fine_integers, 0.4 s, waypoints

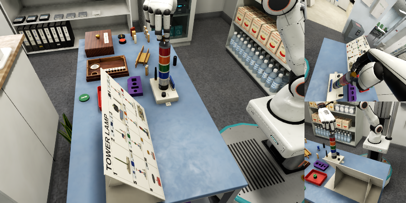R 571 -278 310, -2 1 -100, 54 84 0, 17, tips 22 47 176, 34 85 178, 9 85 178, -14 61 79, -31 59 72. Base. Camera 806 457 710, -16 -68 -71, -97 25 -2
57088,-27799,31040,-8809,-29973,-33,1663,2169,4687,17606,3370,8464,17792,902,8496,17757,-1407,6109,7920,-3095,5904,7219,0,0,0

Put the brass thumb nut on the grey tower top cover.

57115,-27795,30782,-8836,-30000,13,220,2248,5549,17365,3271,7982,17622,879,8097,17589,-1449,6073,7942,-3025,5862,7285,5,-9,-1
